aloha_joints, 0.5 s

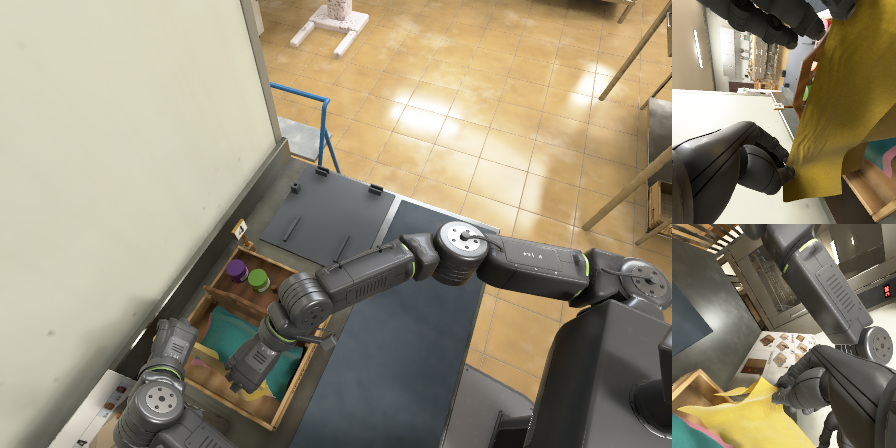R joints 94 -13 -76 45 99 -47 -43, 592 254 196, 36 27 -89, -3 96 28, 0, tips 13 36 105, 17 46 106, 4 44 107, -11 38 103, -23 40 92. L joints 94 32 -74 38 112 -60 -96, 754 269 194, 65 7 -76, -14 99 -4, 0, tips 14 -37 102, 17 -48 105, 4 -48 104, -10 -43 102, -24 -45 92. Torso joints 668. Base. Camera 391 239 857, 29 -44 -85, -86 -51 -3
[1.638, 0.555, -1.295, 0.655, 1.958, -1.048, -1.677, 0.00, 0.014, -0.037, 0.102, 0.017, -0.048, 0.105, 0.004, -0.048, 0.104, -0.010, -0.043, 0.102, -0.024, -0.045, 0.092, 1.646, -0.223, -1.335, 0.791, 1.726, -0.813, -0.746, 0.00, 0.013, 0.036, 0.105, 0.017, 0.046, 0.106, 0.004, 0.044, 0.107, -0.011, 0.038, 0.103, -0.023, 0.040, 0.092, 0.668, 0.000, 0.000, 0.000]

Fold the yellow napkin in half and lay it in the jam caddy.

[1.612, 0.542, -1.307, 0.639, 1.943, -1.036, -1.689, 0.00, 0.015, -0.048, 0.097, 0.017, -0.038, 0.101, 0.003, -0.046, 0.103, -0.010, -0.044, 0.102, -0.024, -0.045, 0.092, 1.652, -0.219, -1.432, 0.803, 1.794, -0.762, -0.747, 0.00, 0.015, 0.057, 0.096, 0.016, 0.031, 0.100, 0.004, 0.034, 0.103, -0.011, 0.038, 0.103, -0.023, 0.040, 0.092, 0.668, 0.000, 0.000, 0.000]
